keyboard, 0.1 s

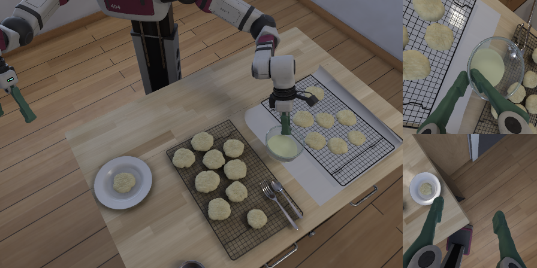R -504 662 483, 6 91 -42, -95 19 26, 100. L 270 813 535, 19 90 -40, -32 -33 -89, 4. Camera 900, 0 84 54, 100 0 0

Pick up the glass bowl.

L> a8 r6 w1 x4
